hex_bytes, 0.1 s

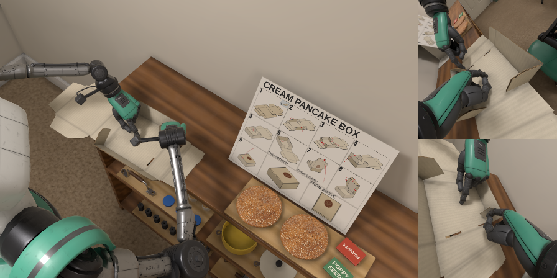R -125 1148 761, 0 100 -1, -11 1 99, 0, tips 33 78 94, 30 109 121, 5 40 64, -10 38 59, -22 37 55. L -279 1170 863, -8 99 7, -81 -11 58, 0, tips 33 -78 94, 29 -111 121, 5 -40 64, -10 -38 59, -22 -37 55. Base. Camera 1948, 0 82 57, 100 0 0

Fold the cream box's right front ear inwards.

81385881F800800800FFF800800800800800800800800800800800800800800800800800800800800800FFF800800800800800800800800800800800800800800800800800800
